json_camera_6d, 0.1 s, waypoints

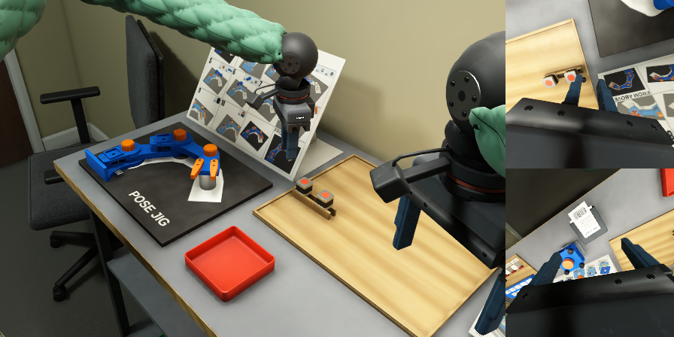R 194 109 477, -1 82 58, -42 -53 74, 110. L 77 -42 999, -1 82 58, -23 -56 79, 28. Base. Camera 663, 1 -81 -58
{"right": {"position": [0.194, 0.109, 0.477], "rotation": [-0.909, 0.236, -0.343, -0.416, -0.528, 0.740], "gripper": 0.110}, "left": {"position": [0.077, -0.042, 0.999], "rotation": [-0.974, 0.122, -0.189, -0.225, -0.564, 0.795], "gripper": 0.028}, "base": [0.000, 0.000, 0.000]}

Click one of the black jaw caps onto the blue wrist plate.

{"right": {"position": [0.194, 0.109, 0.477], "rotation": [-0.907, 0.239, -0.347, -0.422, -0.526, 0.739], "gripper": 0.110}, "left": {"position": [0.112, -0.026, 1.011], "rotation": [-0.804, 0.337, -0.490, -0.594, -0.468, 0.654], "gripper": 0.028}, "base": [0.000, 0.000, -0.001]}
